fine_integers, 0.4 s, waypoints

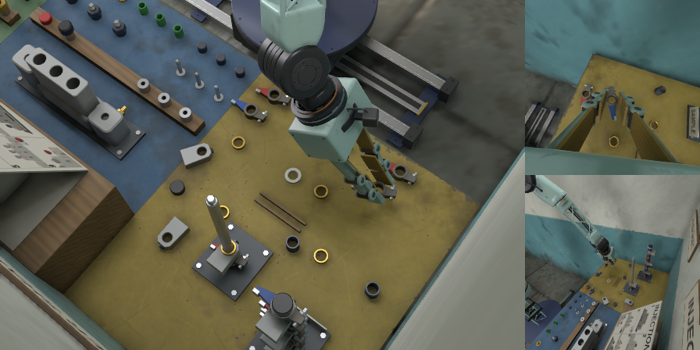R 677 685 97, -9 50 -86, 98 20 1, 30. Camera 1136 862 1223, -28 -29 -91, -62 78 -6
67747,68507,9724,-17052,-20892,-4718,2985

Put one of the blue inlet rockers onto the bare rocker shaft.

76692,63465,21645,-18687,-19675,-5007,2222
